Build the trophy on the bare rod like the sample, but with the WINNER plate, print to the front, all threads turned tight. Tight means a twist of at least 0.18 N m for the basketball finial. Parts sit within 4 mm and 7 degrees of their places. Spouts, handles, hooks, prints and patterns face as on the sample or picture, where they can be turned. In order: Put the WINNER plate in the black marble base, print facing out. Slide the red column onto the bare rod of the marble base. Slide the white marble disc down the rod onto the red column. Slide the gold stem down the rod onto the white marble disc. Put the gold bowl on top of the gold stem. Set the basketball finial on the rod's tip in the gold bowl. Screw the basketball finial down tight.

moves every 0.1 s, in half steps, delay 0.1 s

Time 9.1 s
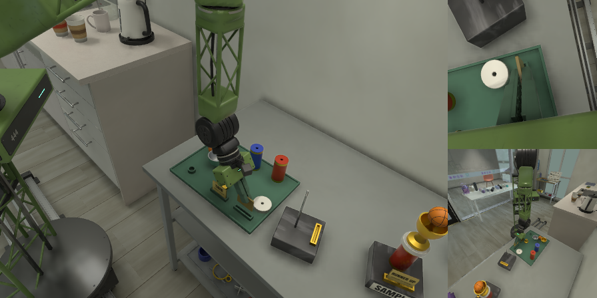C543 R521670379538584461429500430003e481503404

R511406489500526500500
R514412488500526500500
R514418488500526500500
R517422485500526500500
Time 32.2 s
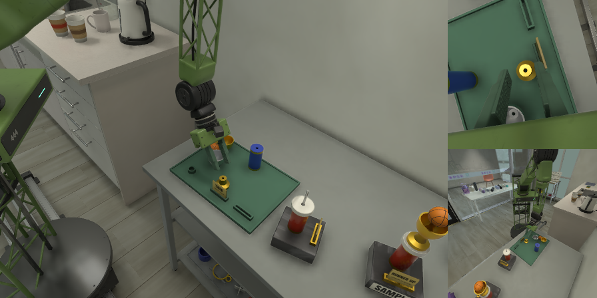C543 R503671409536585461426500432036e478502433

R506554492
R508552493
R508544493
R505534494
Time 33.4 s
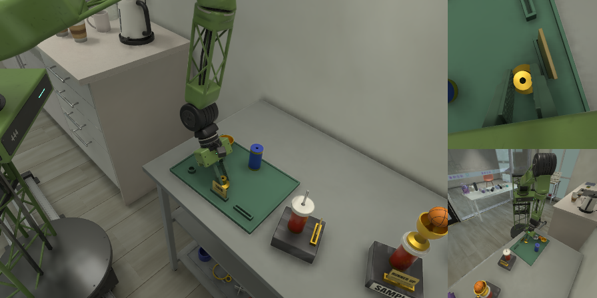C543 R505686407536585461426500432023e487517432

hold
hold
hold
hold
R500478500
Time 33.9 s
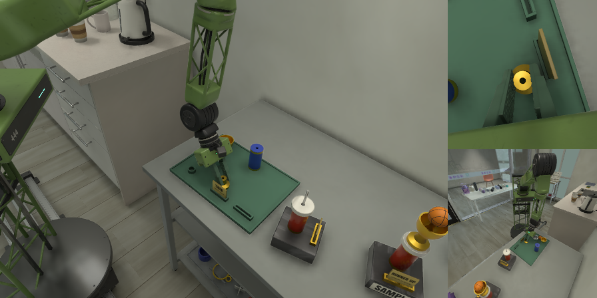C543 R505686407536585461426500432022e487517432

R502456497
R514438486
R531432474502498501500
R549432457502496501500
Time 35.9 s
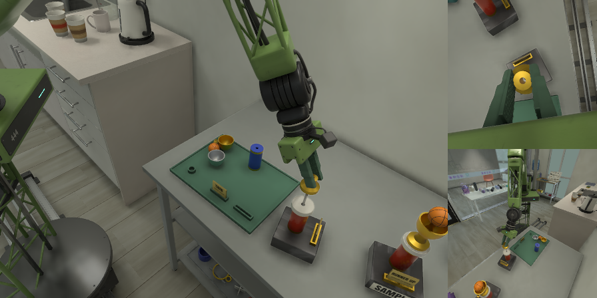C543 R556633362540585466434500425022e467483392

hold
R499512502
R499522502498500499500
R500524500
R500522500
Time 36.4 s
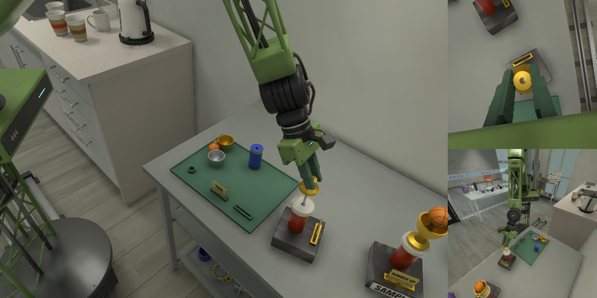C543 R556636362540585465434500425022e468486392

R500528500
R500536500
R500542500
R500544500
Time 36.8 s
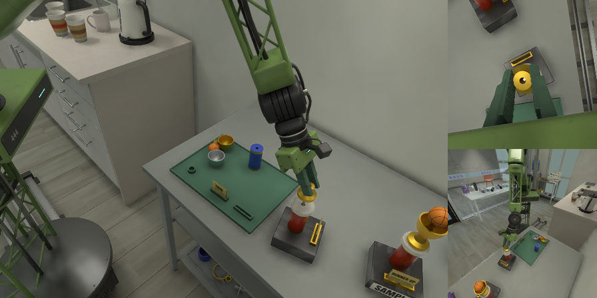C543 R556643362540585465434500425022e472491391

R500536500
R500524500
R500512500
hold
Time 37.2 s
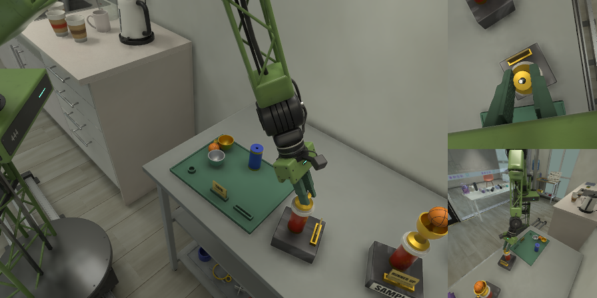C543 R556650362540585465434500425022e475495391

hold
R500502500500500500518
hold
hold
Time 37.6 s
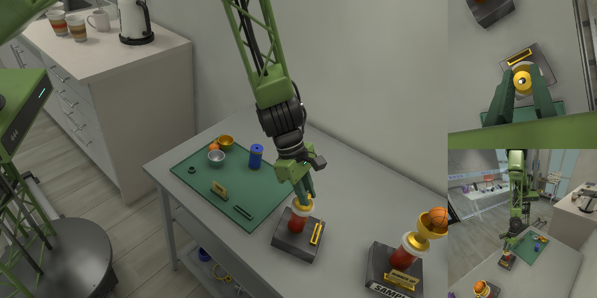C543 R556650362540585465434500425031e475495391

R500498500
hold
hold
hold
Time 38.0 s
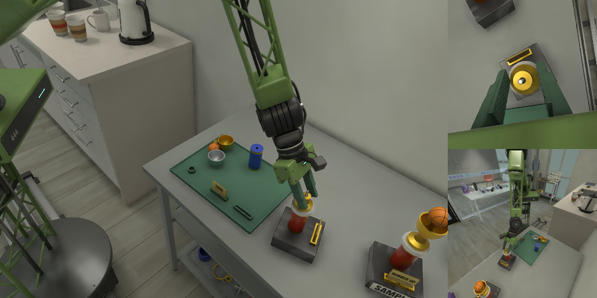C543 R556650362540585465434500425041e475495391

R490484510
R478466521
R464450536500498500500
R454450545502496501504
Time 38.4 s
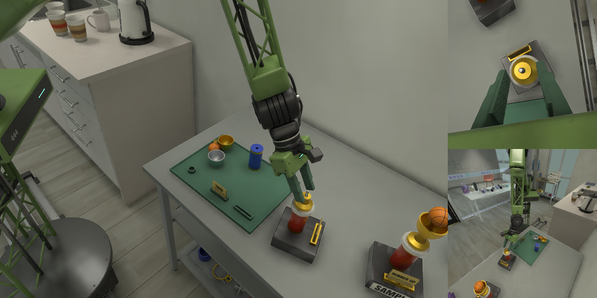C543 R551644367540585465435500424041e471488394

R449468564500492500500
R450494583500488500507
R454518591500486500500
R454528591500484500511
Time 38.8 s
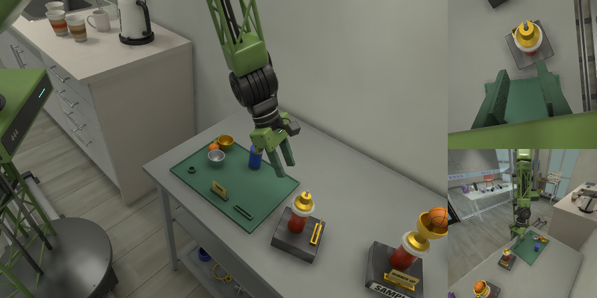C543 R540641384543584469441500419045e466482405

R454532594500482500500
R456534595502482501504
R455532592502482501500
R454532591500482500503
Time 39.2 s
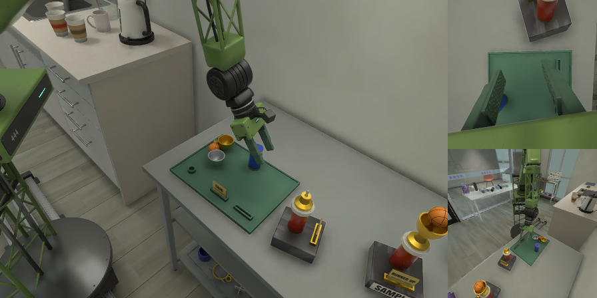C543 R529648404547585475453500412056e467484418

R454534594500482500500
R454534594500482500504
R455532592500484500500
R455532592500484500504
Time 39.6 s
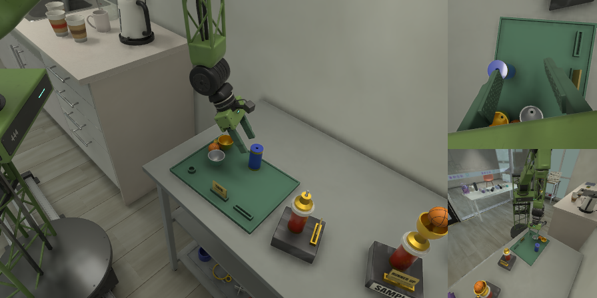C543 R519655425550584481465500406063e469488434

R455532592502482501500
R454532591502482501503
R456530588500484500500
R460528583500484500500
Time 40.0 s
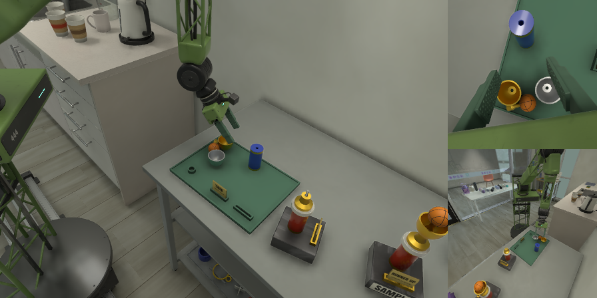C543 R509662445552584488478500402070e469494451

R469522565500488500500
R478514544500492500500
R488508521
hold
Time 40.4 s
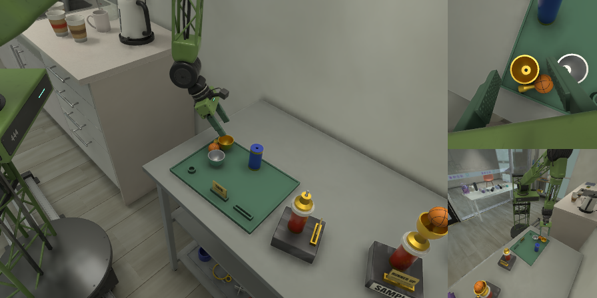C543 R503666456553584492485500401070e468497460

hold
hold
R503514500
R507530498500498500500
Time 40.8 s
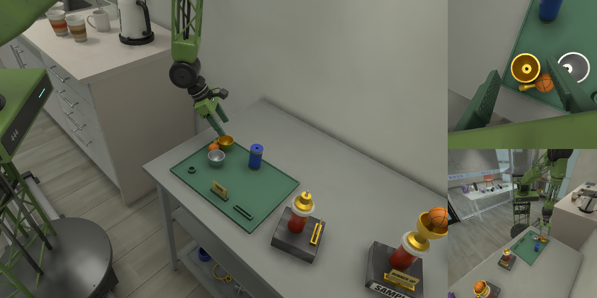C543 R504667456553584492485500401070e469498461

R511544499
R514550498
R512552497
R510546497
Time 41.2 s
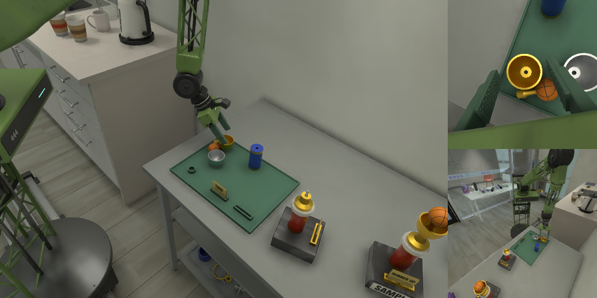C543 R506678455553584492485500401070e475509461

R506534499
R507524501
R504512501
R500502500
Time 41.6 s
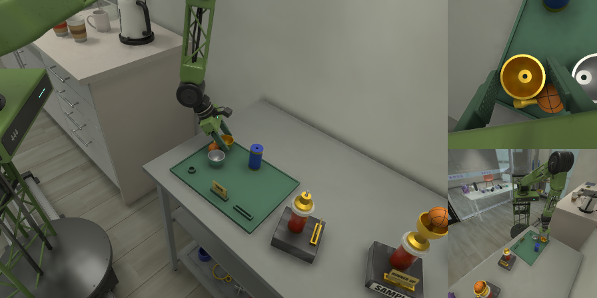C543 R508684455553584492485500401070e478515462

R497500500500500500478
R500500500
hold
hold
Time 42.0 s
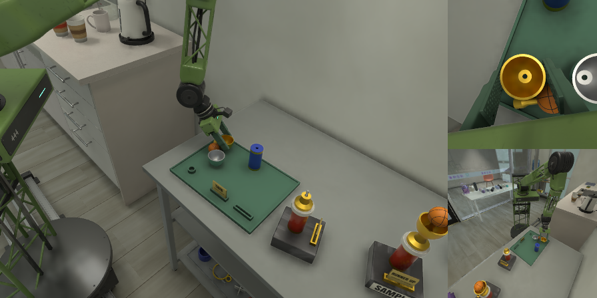C543 R507683455553584492485500401057e478515462

hold
hold
hold
hold
R500480500
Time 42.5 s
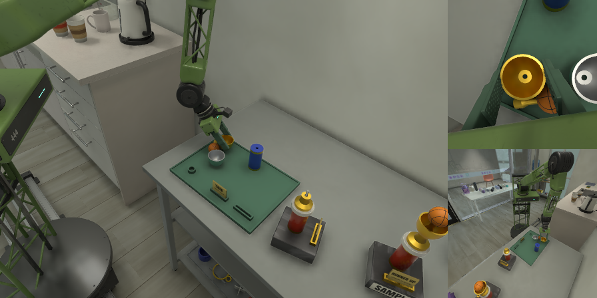C543 R507683455553584492485500401056e478515462

R502458497
R509442482500504500500
R520438462500508500500
R530438440500512500500
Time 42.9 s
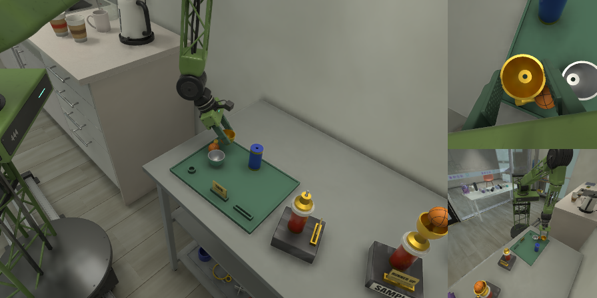C543 R510672451553584490482500402056e473503456

R537444425500514500500
R542450418500514500500
R542450418500514500500
R542448418500516500500
